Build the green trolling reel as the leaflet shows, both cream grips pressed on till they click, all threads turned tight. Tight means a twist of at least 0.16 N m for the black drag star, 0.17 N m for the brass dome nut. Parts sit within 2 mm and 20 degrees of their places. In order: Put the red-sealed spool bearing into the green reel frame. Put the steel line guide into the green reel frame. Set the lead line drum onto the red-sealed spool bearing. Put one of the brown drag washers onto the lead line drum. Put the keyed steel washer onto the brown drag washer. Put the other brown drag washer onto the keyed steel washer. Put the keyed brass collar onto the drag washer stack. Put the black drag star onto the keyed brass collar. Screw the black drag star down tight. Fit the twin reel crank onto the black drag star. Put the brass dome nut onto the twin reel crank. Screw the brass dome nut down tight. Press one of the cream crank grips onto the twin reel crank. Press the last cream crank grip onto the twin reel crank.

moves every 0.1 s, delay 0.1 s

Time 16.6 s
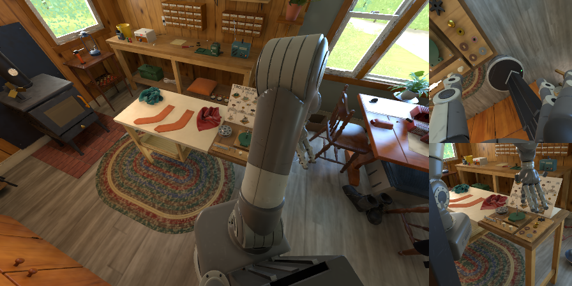C552 R595662366507599489557487419152t500407676i530625656m500590678r470625656e535534317

R475501541510480498500e501497494
R474499540510481498500e500497494
R474498538510483498500e500497494
R473497535510484498500e500497494
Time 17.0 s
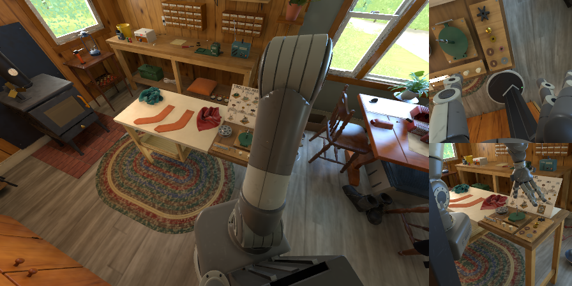C552 R583663387511599507581495441152t500407676i530625656m500590678r470625656e535533316

R473495532510485498500e500497494
R473493530509486498500e500497495
R474493528508488498500e500498495
R475493525508489499500e500498496
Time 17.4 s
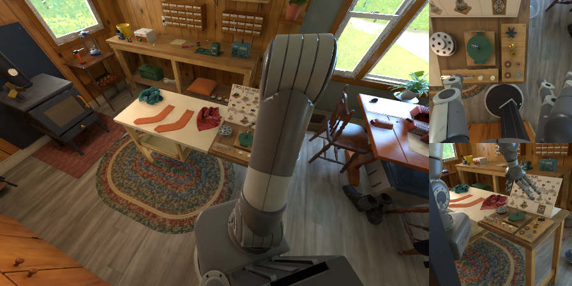C552 R572661400511597521591498459152t500407676i530625656m500590678r470625656e535533314

R477493522508490499500e500498496
R478492519507491499500e500498496
R480493516506492499500e501498496
R483493514505493499500
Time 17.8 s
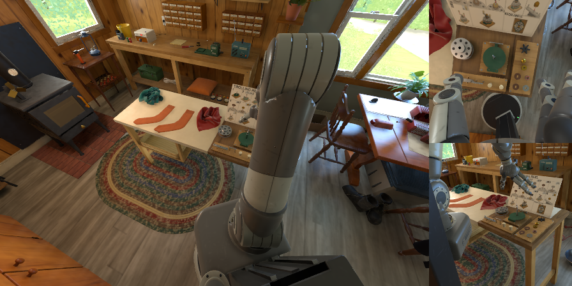C552 R562658410509594533596500473152t500407676i530625656m500590678r470625656e534532313

R486494512505494499500
R488495509504495500500
R490496506503496500500
R494497504
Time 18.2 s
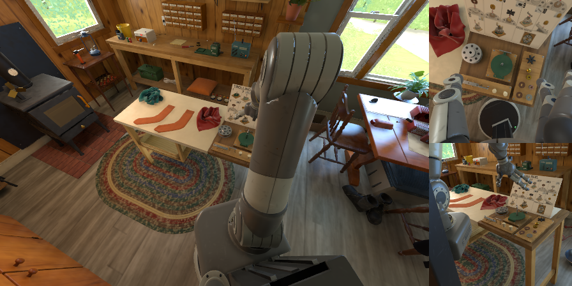C552 R555655416507592540598500482152t500407676i530625656m500590678r470625656e534531312

R497499503501499500500
R499500501
R500500500
hold
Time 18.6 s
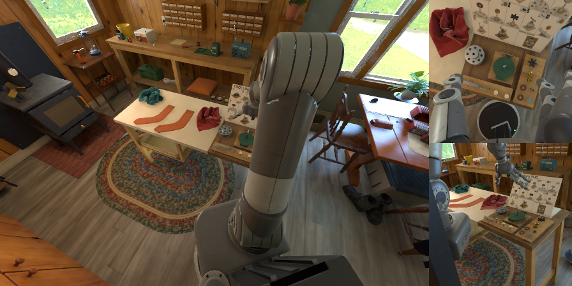C552 R553655417507591541599500485152t500407676i530625656m500590678r470625656e534531311

hold
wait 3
R500495500t500508500m500492500
R501492499t500512500m500488500
R508499495500498500500t500511500m500489500
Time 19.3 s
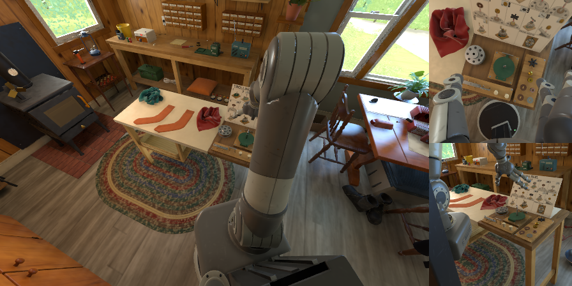C552 R553654417506591541599500485152t500409676i530625656m500588679r470625656e534531311

R517510492500496500500t500509499m500490499
R521519490500496500500t500507499m500489499
R521523489500496500500t500507500m500489500
R519524490500496500500t500507500m500488500
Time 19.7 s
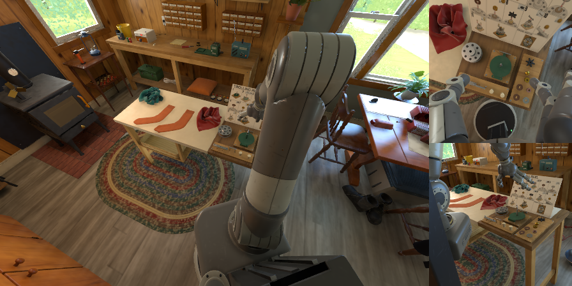C552 R559657414505591542599500489126t500423676i530625656m500572678r470625656e538531311

R519524490500496500500t500507500m500487500
R520525490500496500500t500508500m500488500
R520525489500497501500t500508499m500488500
R518525489500497501500t500509499m500488497
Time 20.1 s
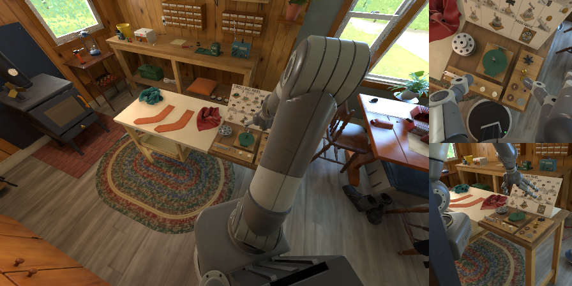C552 R568668410502591542600499496103t500431676i530625656m500557678r470625656e548534314

R519524490500496500500t500509500m500488493
R519525490500496500500t500509500m500487486
R519525490500496500500t500510500m500488485
R519524490500497500500t500510500m500489490
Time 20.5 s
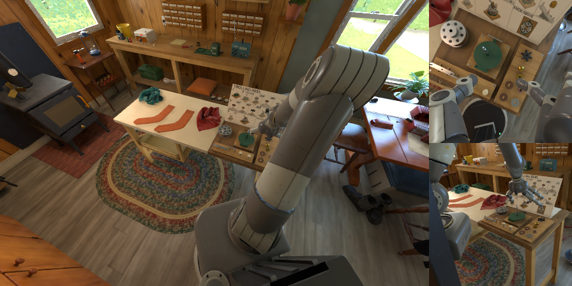C552 R576679405500591541600500501076t500440676i530625656m500540670r470625656e561539317

R519524490500497500500t500510497m500496496
R519525490500496500500t500512490m500497499
R519525490500496500500t500512486m500497500
R519525490500497500500t500512485
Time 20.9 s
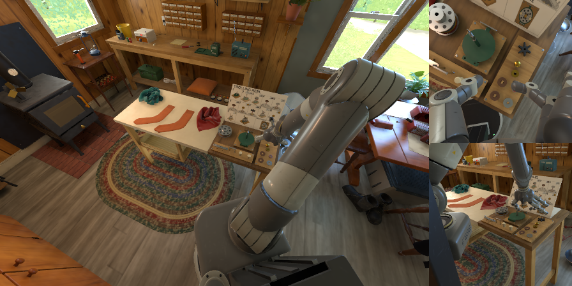C552 R585690401497591541600500507054t500454673i530625656m500531660r470625656e574546317

R518525490500497500500t500510491m500498500
R518525490500496500500t500508496
R519525490500497500500t500499504i500497502m500493497r500497502
R518526490501497500500t500494504i500499501m500499500r500499501
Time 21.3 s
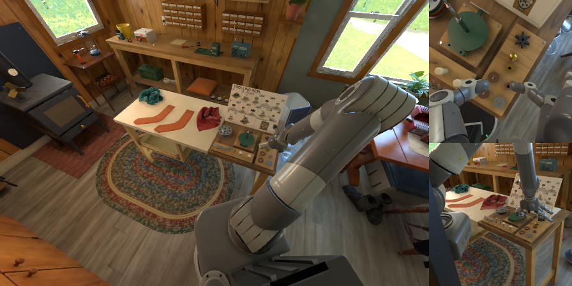C552 R593701396495591540599500513037t500468658i530625656m500528660r470625656e587555317

R516525491501497500500t500499499
R512521493500497500500m500503501
R507516496t500503497
R503508498t500503499
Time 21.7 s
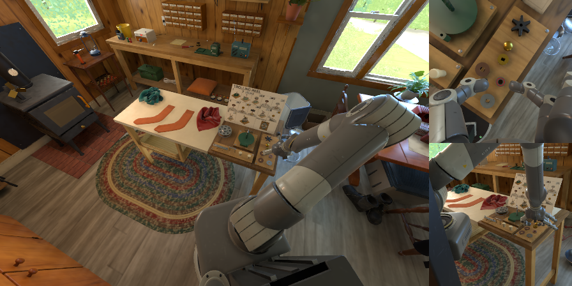C552 R599712393493591540598500518037t500466659i530624657m500527660r470624657e597564315

R501502499t500504500
Rt500503500
hold
hold
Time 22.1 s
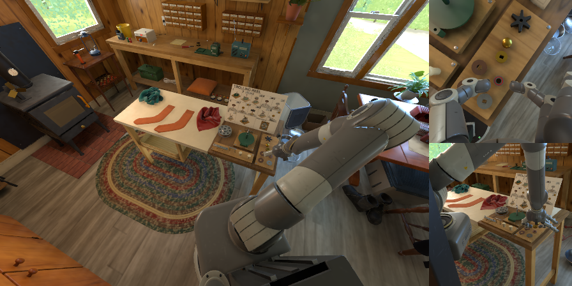C552 R601714392493591540598500518034t500470658i530624657m500527660r470624657e599566315

hold
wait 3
R499504500497499500500
R499509500495499499500
R499514502495500499500
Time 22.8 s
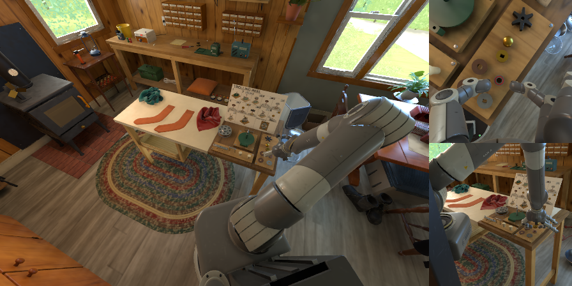C552 R600716392493593537598500519034t500470658i530624657m500527660r470624657e597566319

R499517501496500499500
R500515499
R500509500
R500504500
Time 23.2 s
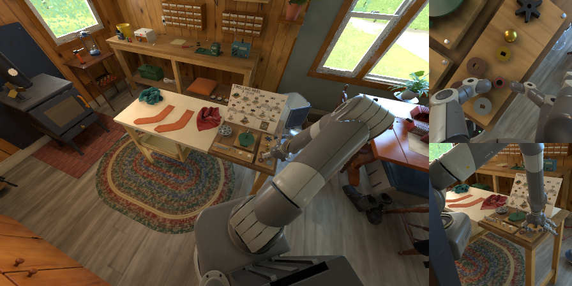C552 R600722392493594534598500519034t500470658i530624657m500527660r470624657e596569323

R500501500
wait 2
Rt500504500m500495500
hold
Rt500504500m500495500
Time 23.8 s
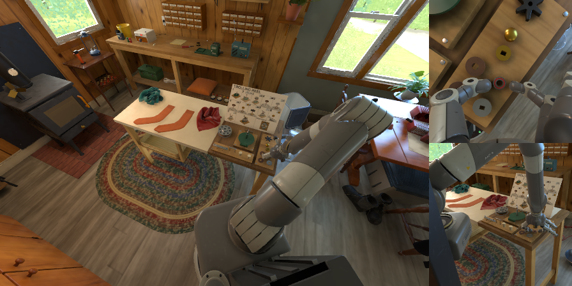C552 R600723392494594534598500519033t500471658i530624657m500527660r470624657e596570324

Rt500504500m500495500
Rm500495500
Rt500503499m500495500
Rt500504499m500495500
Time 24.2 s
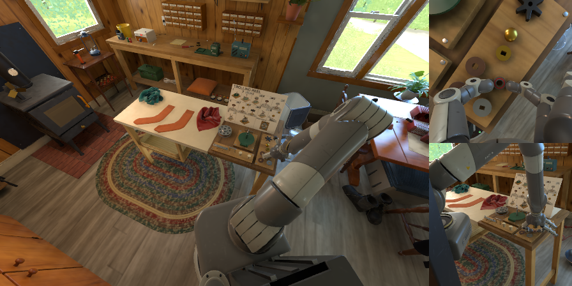C552 R600723392494594534598500519022t500475658i530624657m500520660r470624657e596570324

Rt500501500m500499500
Rt500500499i500499501m500497498r500499501
Rt500502498i500493506m500495497r500493506
hold
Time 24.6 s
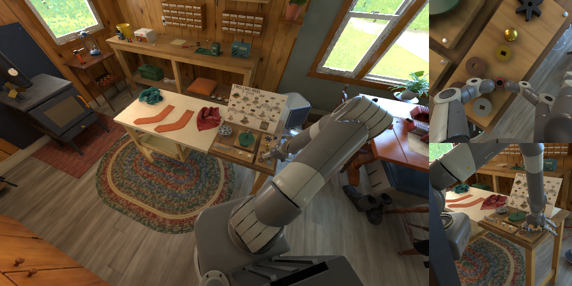C552 R600723392494594534598500519018t500476658i530624658m500518660r470624658e596570324

Rt500503499i500492506m500495498r500492506
Ri500492506r500492506
Ri500492506r500492506
Ri500492505r500492505
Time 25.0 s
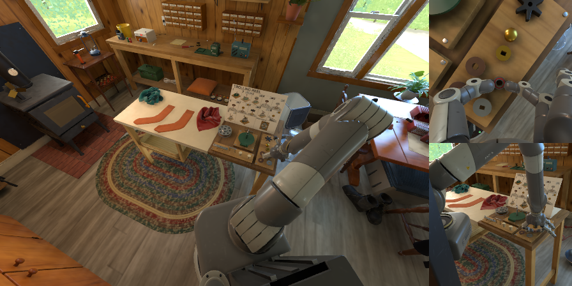C552 R600723392494594534598500519018t500476657i530614666m500517660r470614666e596570324

R500498500i500493505r500493505
R500494500
R497488503500501500500t500503499i500495503m500495498r500495503
R491482507500503500500t500503499i500499500m500495498r500499500
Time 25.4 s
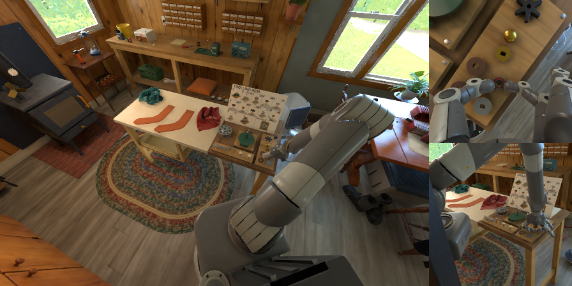C552 R600721392494594534598500518016t500477658i530606671m500516659r470606671e595569323

R484476515500505500500
R476471524500506500500t500504499i500499500r500499500
R470469529500507500500i500496502r500496502
R467469531500508500500
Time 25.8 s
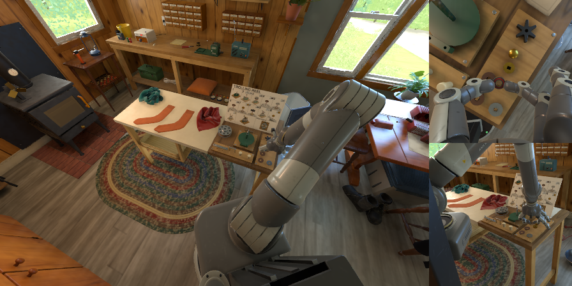C552 R592710400496594535599500511016t500477658i530604672m500516660r470604672e585561327

R467470531499508500500e449482516
R468471531499508500500e449485514
R468471532500508499500
R467471532500508499500
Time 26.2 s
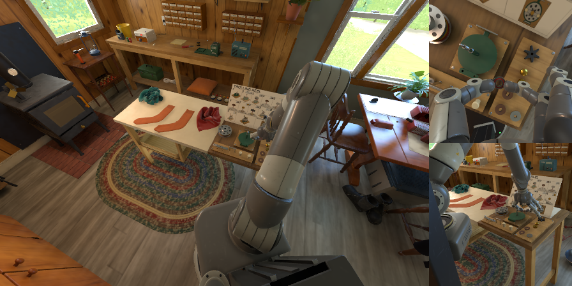C552 R578696414500594534600501498016t500477658i530601673m500516660r470601673e563553333

R467476532500508500500
R468484531500508500500
R475495524500507499500
R486507513500505499500
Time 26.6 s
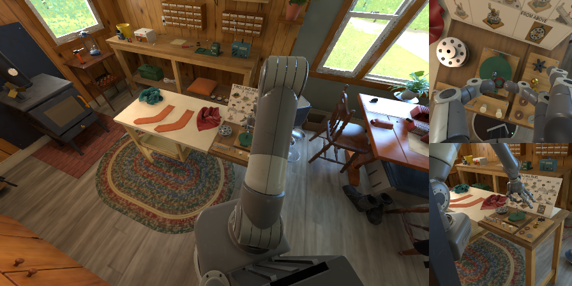C552 R563687428504594534599501485016t500477658i530601673m500516660r470601673e542550338

R496510505
R501505501
hold
hold
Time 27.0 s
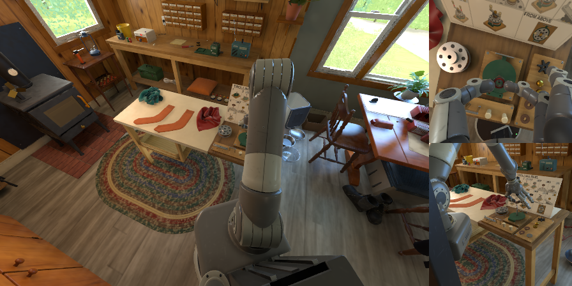C552 R561690430506594534598500482016t500477658i530601673m500516660r470601673e536553342

hold
hold
hold
hold
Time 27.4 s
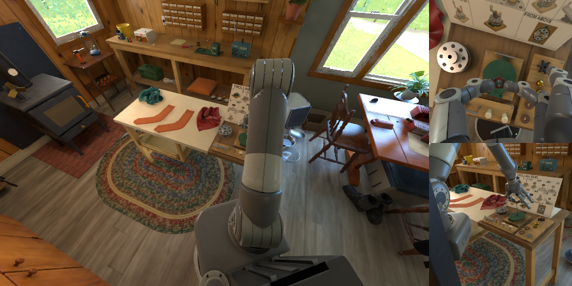C552 R561690430506594534598500482016t500477658i530601673m500516660r470601673e537553342

R501502500498501500500
R501506499497501500500
R500510500
R500513499
R501516499
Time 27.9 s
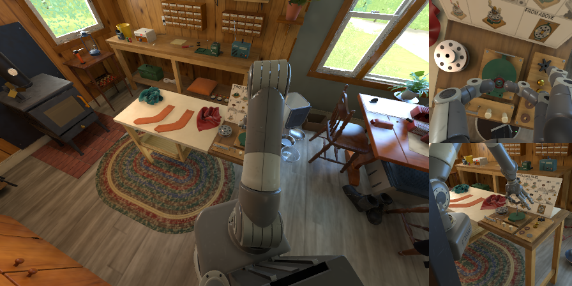C552 R562693430506595531598500481016t500477658i530601673m500516660r470601673e536555344

R500518500
R499518500
R500518500
R501518500
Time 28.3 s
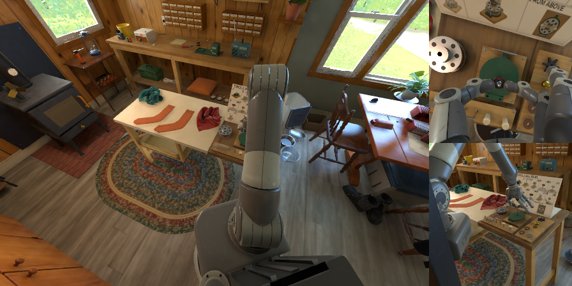C552 R562700429506595531598500481016t500477658i530601673m500516660r470601673e537559347

R501518500
R500518500
R500518500
R500518500
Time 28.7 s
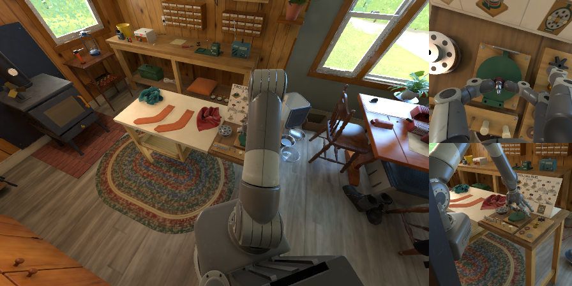C552 R562708430506595531598500481016t500477658i530601673m500516660r470601673e539564351

R500516500
R500512500
R500507500
R500503500
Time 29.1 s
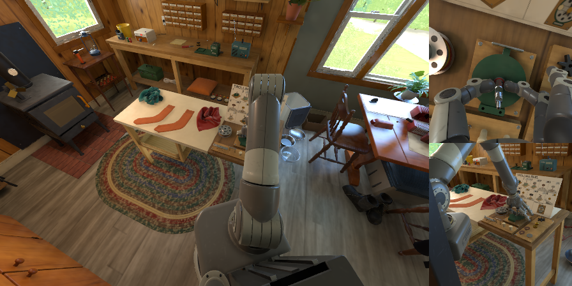C552 R562716430506595531598500481016t500477658i530601673m500516660r470601673e541569354

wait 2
Rt500502499m500498499
Rt500500501m500499500
Rt500498500m500502500
Rt500497500m500503500
Rt500495500m500505500
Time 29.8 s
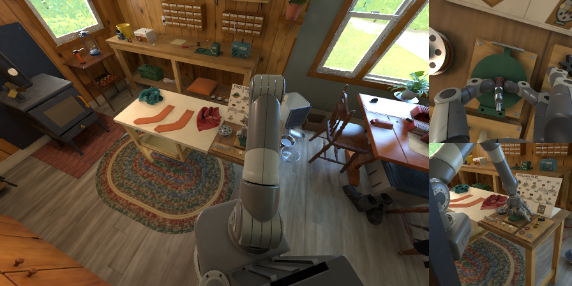C552 R562716430506595531598500481017t500477659i530601673m500517660r470601673e541569354

Rt500495500i500507496m500508500r500507496
Rt500497499i500515491r500515491
Rt500499499i500516489r500516489
Ri500514490r500514490
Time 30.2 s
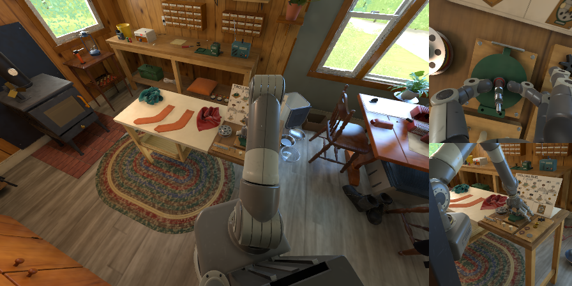C552 R562716430506595531598500481029t500472658i530608670m500524660r470608670e541570354

Ri500510492r500510492
hold
Ri500502498r500502498
Ri500502498r500502498
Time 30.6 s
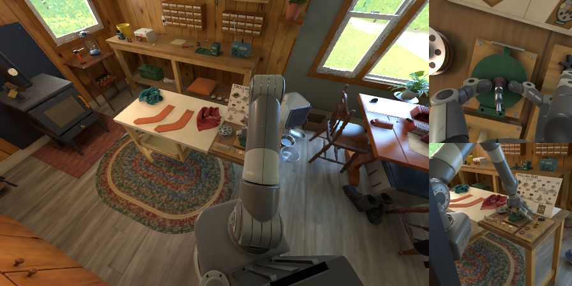C552 R562716430506595531598500481031t500472657i530622660m500526660r470622660e541570354

Ri500503497r500503497
hold
R500497499t500492500i500504496m500509500
R500490499t500490503m500510503r500504496
R500479500500501500500
R500467500501502500500m500504502
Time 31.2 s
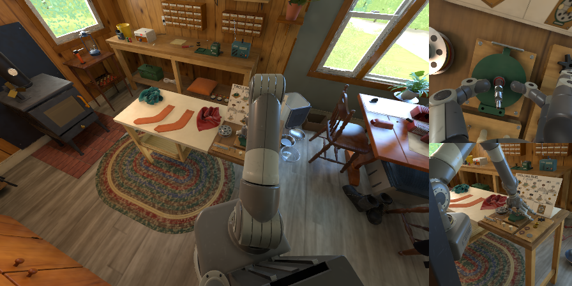C552 R562714429506595531598500481042t500466658i530622659m500532661r470622659e540568353

R499458499501503500500
R499454499501503500500
R492463493501504500500
R479481482501505499500
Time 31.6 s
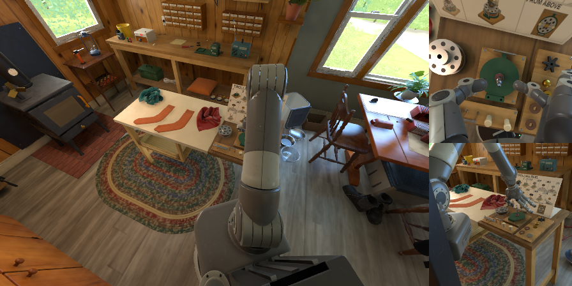C552 R562697429508594533597500477051t500462660i530622660m500536663r470622659e536557345

R469498473501505499500
R466508470502505499500
R467514469502504499500
R467516469502504499500
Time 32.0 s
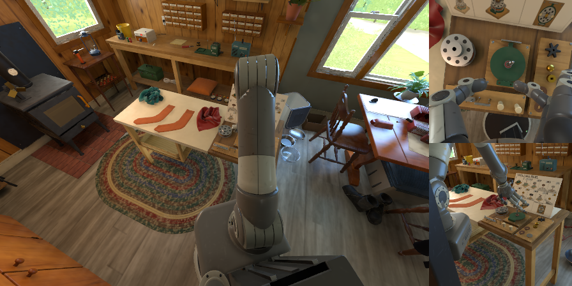C552 R550694419511593535595500470051t500461660i530622660m500536663r470622659e525550339

R467516471501504499500
R470516473501504499500
R478515480501503499500
R489513489501502500500
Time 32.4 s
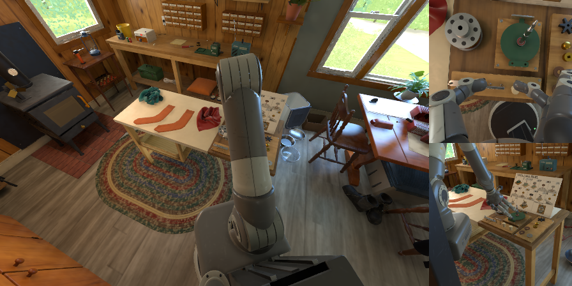C552 R536701406514592537593500464051t500461660i530622660m500536663r470622659e514550336

R496509496
R499504499
hold
hold
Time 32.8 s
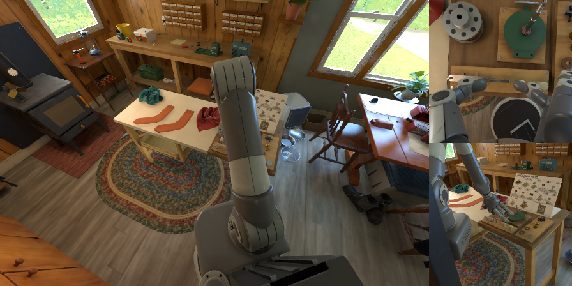C552 R533705403515592537593500463051t500461660i530622660m500536663r470622659e512551338

hold
hold
hold
R500506500
R501513500
